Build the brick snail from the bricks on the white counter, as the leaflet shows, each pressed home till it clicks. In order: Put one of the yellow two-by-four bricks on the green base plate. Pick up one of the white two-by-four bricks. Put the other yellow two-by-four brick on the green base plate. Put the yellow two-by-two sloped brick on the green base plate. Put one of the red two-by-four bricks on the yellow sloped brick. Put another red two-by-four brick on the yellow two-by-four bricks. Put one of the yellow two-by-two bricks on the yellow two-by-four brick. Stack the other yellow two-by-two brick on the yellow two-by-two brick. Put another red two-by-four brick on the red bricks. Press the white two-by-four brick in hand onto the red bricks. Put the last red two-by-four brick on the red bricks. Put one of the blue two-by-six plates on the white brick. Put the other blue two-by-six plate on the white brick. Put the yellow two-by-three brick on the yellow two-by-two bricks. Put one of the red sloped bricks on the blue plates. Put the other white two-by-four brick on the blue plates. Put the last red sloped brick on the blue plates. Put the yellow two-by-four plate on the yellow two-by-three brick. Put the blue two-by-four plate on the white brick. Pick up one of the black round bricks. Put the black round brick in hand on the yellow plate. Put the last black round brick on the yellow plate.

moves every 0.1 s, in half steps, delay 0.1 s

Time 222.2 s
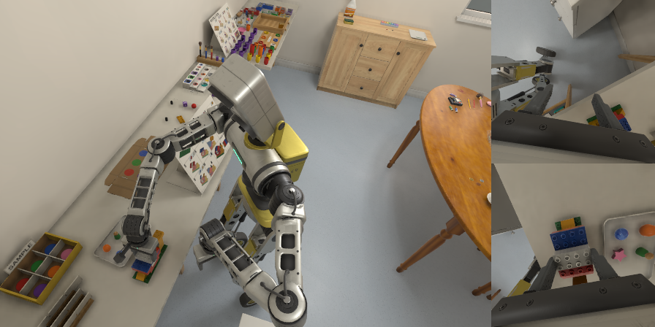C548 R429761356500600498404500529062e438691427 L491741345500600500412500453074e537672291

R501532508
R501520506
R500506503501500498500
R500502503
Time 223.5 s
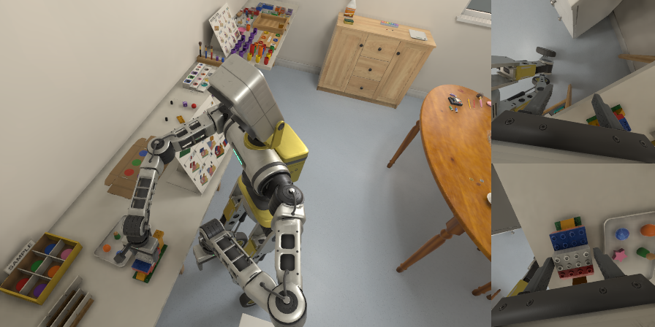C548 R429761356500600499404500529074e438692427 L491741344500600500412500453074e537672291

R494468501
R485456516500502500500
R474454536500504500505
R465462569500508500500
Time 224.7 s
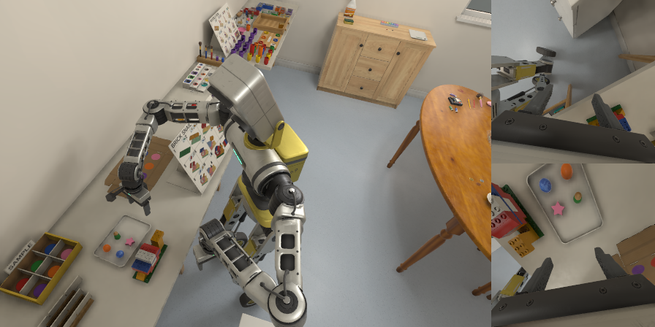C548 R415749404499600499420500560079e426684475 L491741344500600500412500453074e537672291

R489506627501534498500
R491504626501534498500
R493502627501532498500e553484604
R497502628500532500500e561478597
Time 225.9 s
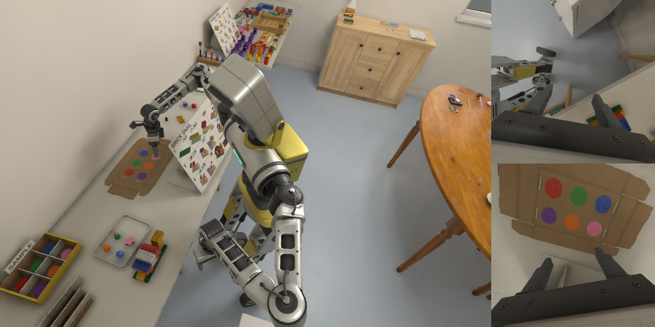C548 R415750487499600499481501598079e468675534 L491741344500600500412500453074e537672291

R530500623500532500500
R535502623502532501500e579486520
R539502621503532500500e576492514
R545502617501532498500e568488508
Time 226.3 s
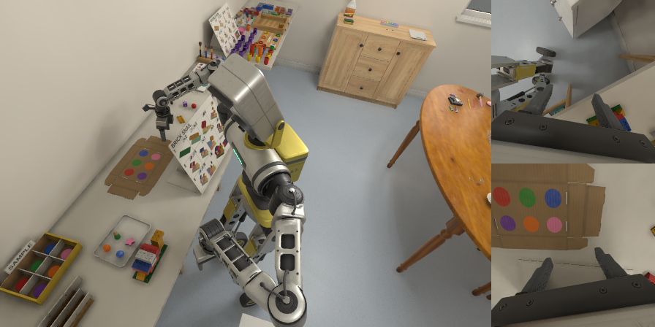C548 R422750514499600500505500600079e486671540 L491741344500600500412500453074e537672291

R550502617500532500500e566486504
R554502615500532500500e563490501
R558504613500532500500e552490498
R562506608500532500500e545496498
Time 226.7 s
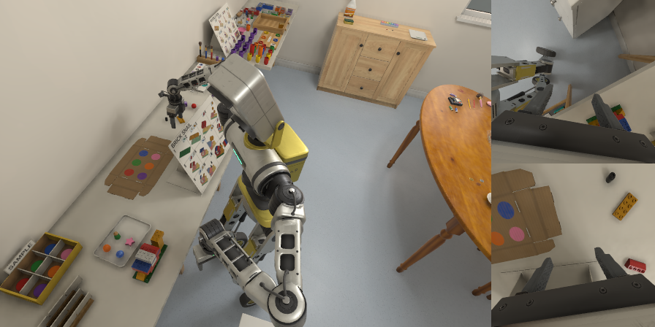C548 R433751539500600500529500596079e500668541 L491741344500600500412500453074e537672291

R569508606501532498500e544500497
R574512603501532498500e539502496
R578516598501532498500e535504495
R585522589502530501500e534512496
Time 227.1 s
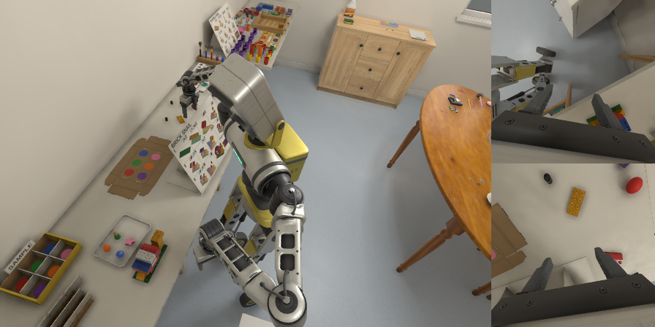C548 R448752563500600500552500586079e510668540 L491741344500600500412500453074e537672291

R591528578502528501500e538518494
R592538558500524500500e537518492
R586546530501518498500e537520492
R568550495501512498500e539518490
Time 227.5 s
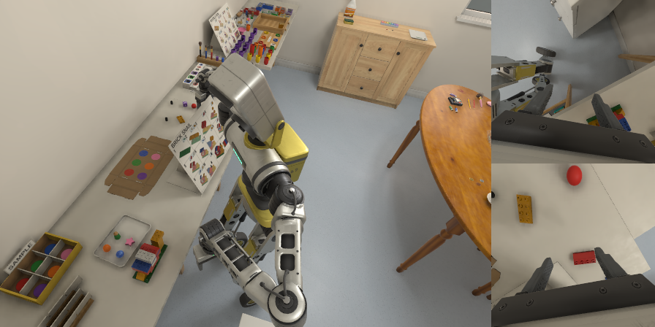C548 R467759579499600499568501573079e517671539 L491741344500600500412500453074e537672291

R546550468500506500500e533508491
R526538462e521500493
R511524470e511500496
R502516484
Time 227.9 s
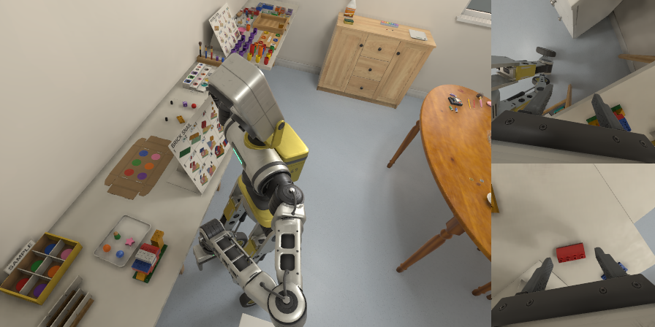C548 R478769575500600500573501569079e524674537 L491741344500600500412500453074e537671291

R499510494500502500500
R498506499
R500502500
hold
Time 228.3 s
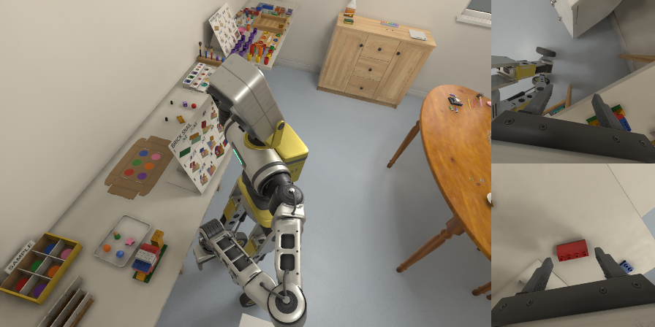C548 R478771573500600500573500568079e525674537 L491741344500600500412500453074e537672291

hold
R498514499
R498526499
R498528499
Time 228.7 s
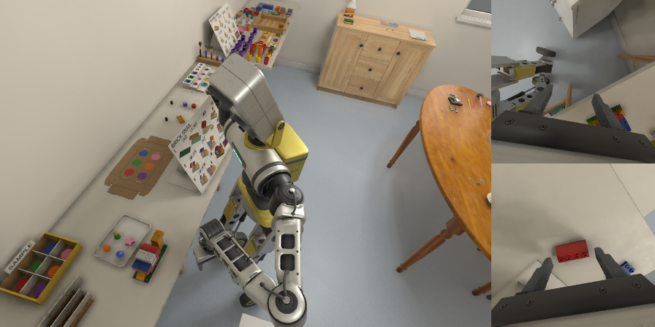C548 R478773573500600500573500568079e524675537 L491742344500600500412500453074e537672291

R500524500
R500518500
R500510500
hold
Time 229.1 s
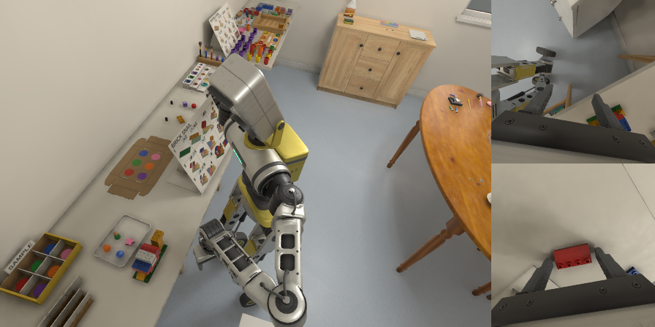C548 R478778573500600500573500568079e523678537 L491741344500600500412500453074e537672291

hold
R500500500500500500460
R500500500500500500460
R500500500500500500460
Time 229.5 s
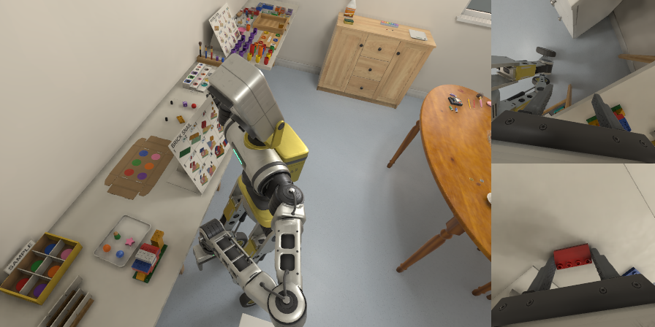C548 R478778573500600500573500568063e522678537 L491742344500600500412500453074e537672291

R498500499500500500490
R500500500500500500490
R500500500500500500490
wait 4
R501486508
R501468521
R497450536
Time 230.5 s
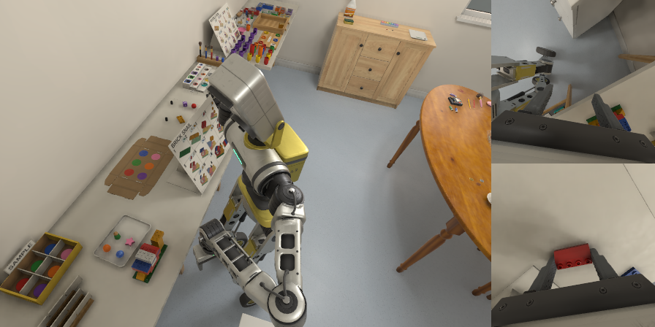C548 R478777573500600500573500568062e522678537 L491742344500600500412500453074e537672291

R484436543e493484502
R457434525
R432440499
R411450467501496498500
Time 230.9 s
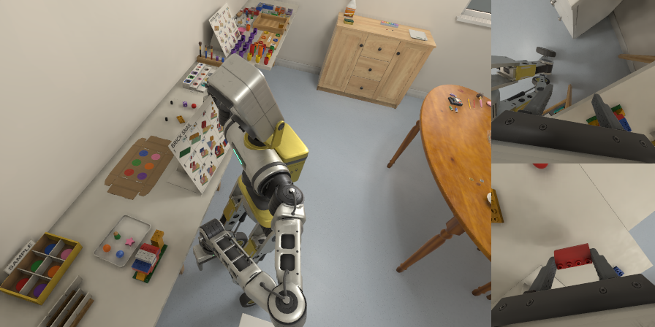C548 R474764581499600500573501568062e520674538 L491742344500600500412500453074e537672291

R401462441500492500500e461476507
R403472423500484500500e461488507
R408480416500476500500e459492506
R414486409500466500500e458494505
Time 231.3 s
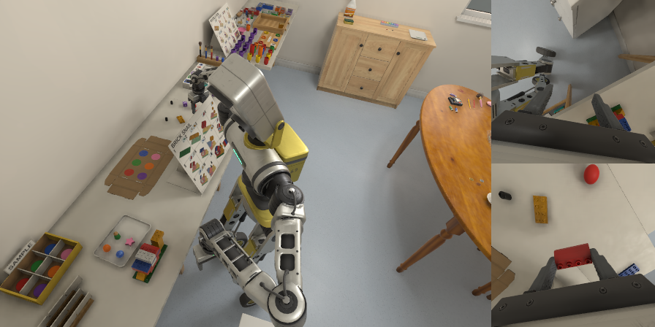C548 R454755569500600500569500573062e512669540 L491741344500600500412500453074e537672291

R419488402499460502500e453498504
R424490396497460500500e452502503
R428492394498460499500e445508502
R434494391500460500500e442508499
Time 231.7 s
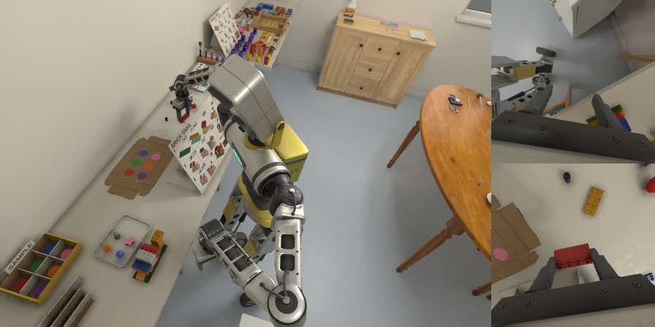C548 R436753548500600500546500589062e501668541 L491742344500600500412500453074e537672291

R438496389500458500500e438512497
R445496387500458500500
R447494384499460502500
R455498380499460502500
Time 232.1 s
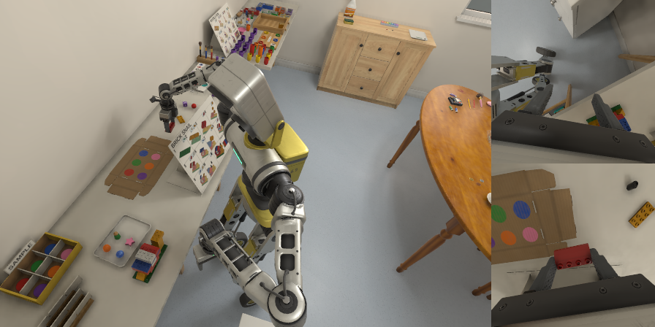C548 R422751524500600501516499599062e488671540 L491741344500600500412500453074e537672291

R461498379498460499500
R464498379498460499500
R468496377500458500500
R473496376500458500500
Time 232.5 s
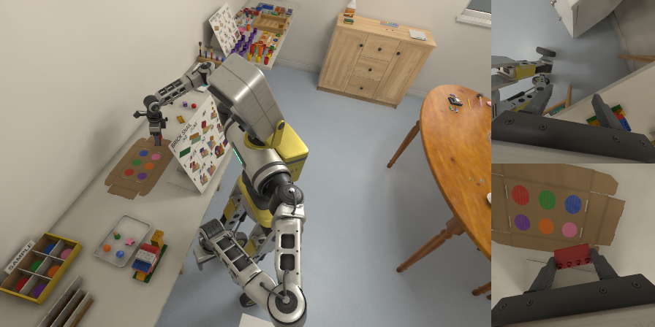C548 R413751498501600500486500599062e471674535 L491742344500600500412500453074e537672291

R480498374500460500500
R484498375499460502500
R489498373499460502500e422512435
R494496373498460499500
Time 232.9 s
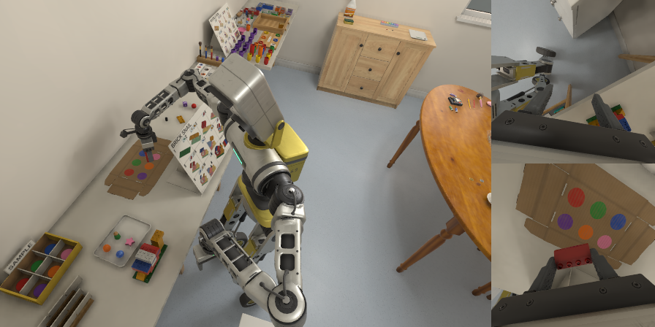C548 R408750471500600501456500590062e453679525 L491742344500600500412500453074e537672291

R499494374498460499500
R504496373500460500500
R509498374500458500500
R513496375499458502500
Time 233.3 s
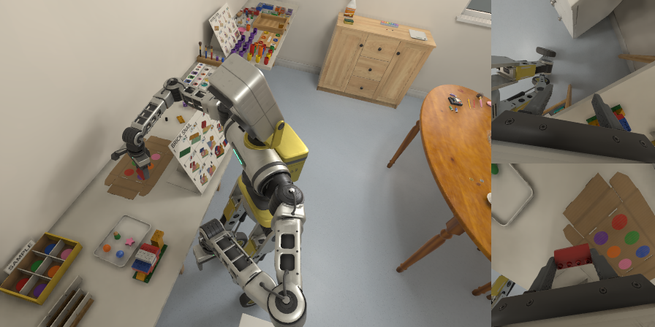C548 R408750443501600501431500572062e437681507 L491741344500600500412500453074e537672291

R519494374497460500500e457502399
R521494374497460500500
R526496375500462500500
R530496376500468500500
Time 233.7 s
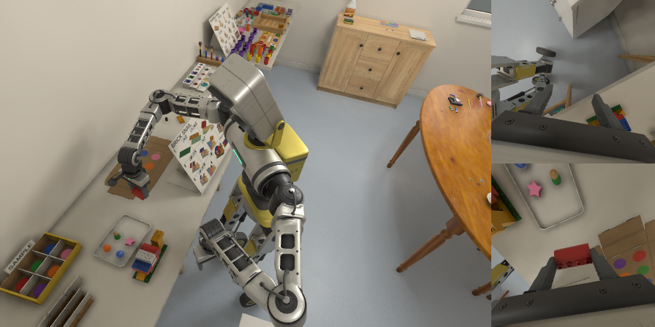C548 R412749415501600500412500548062e428682485 L491742344500600500412500453074e537672291

R534496377500476500500
R538498379499484502500
R540498379
R540500379
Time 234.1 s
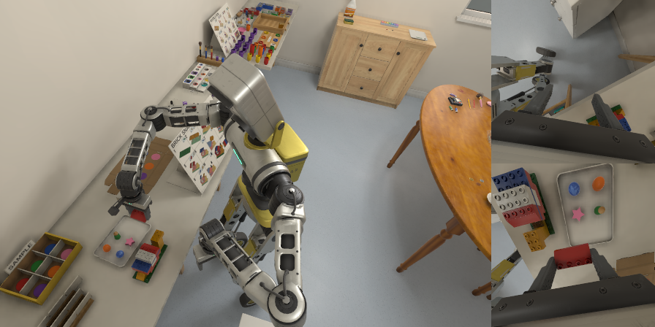C548 R419748388500600501405500530062e426684459 L491741344500600500412500453074e537672291

R539502380
R532508383
R523514388
R506520413
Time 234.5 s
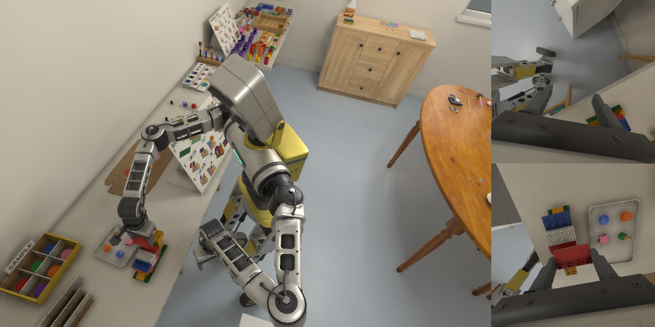C548 R427749362500600501404500529062e433685433 L491741344500600500412500453074e537672291

R492524443
R488520473
R492514494
R496508502
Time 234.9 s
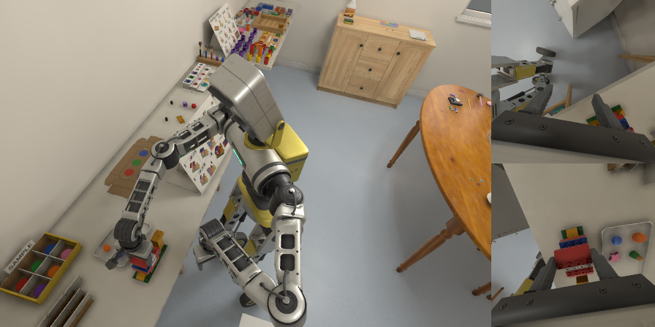C548 R428753348500600501404500529062e445687418 L491742344500600500412500453074e537672291

R499504502
hold
hold
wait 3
R497512500
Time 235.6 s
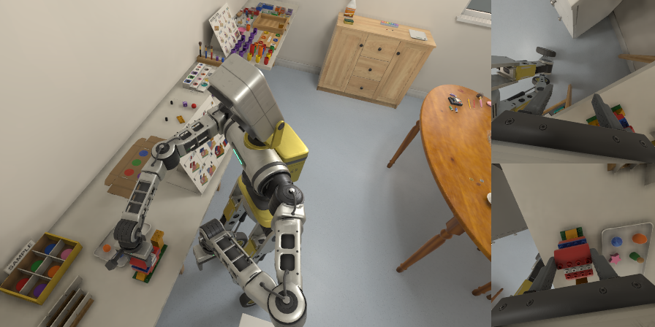C548 R427754349500600500404500530062e445688418 L491742344500600500412500453074e537672291

R497524500
R500526500
R500518500
R502514501
